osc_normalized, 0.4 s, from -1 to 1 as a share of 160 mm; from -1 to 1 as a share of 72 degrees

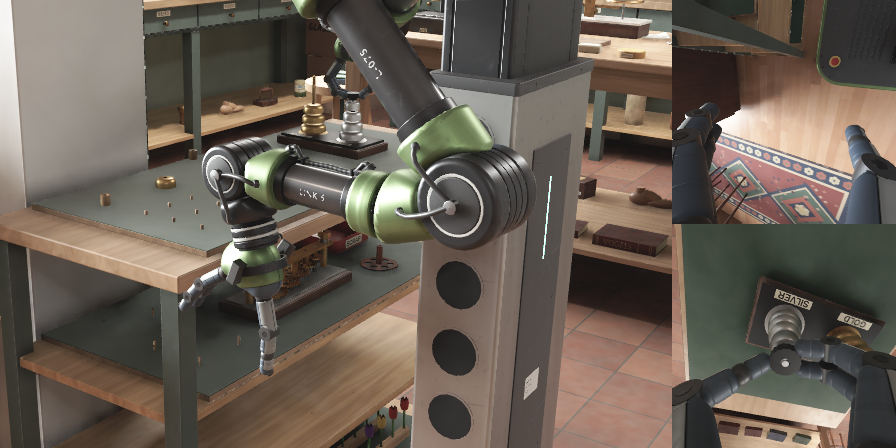R 550 -676 130, 0 0 -100, 94 35 0, 20, tips 0 -20 129, 12 18 130, -12 17 130. L 176 215 -8, 39 -2 -92, -92 5 -39, 126, tips 0 75 145, 12 -74 147, -12 -74 147. Base. Camera -634 1198 565, 52 -80 -31, -83 -55 3

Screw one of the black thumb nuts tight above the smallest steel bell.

[-0.002, -0.001, -0.003, 0.000, 0.000, 0.250, 0.70, 0.000, -0.022, 0.004, 0.000, 0.017, 0.012, 0.000, 0.000, 0.000, 0.000, 0.000, 0.000, 0.000, 0.000, 0.000, -1.00, 0.000, 0.000, 0.000, 0.000, 0.000, 0.000, 0.000, 0.000, 0.000, 0.000, 0.000, 0.000]
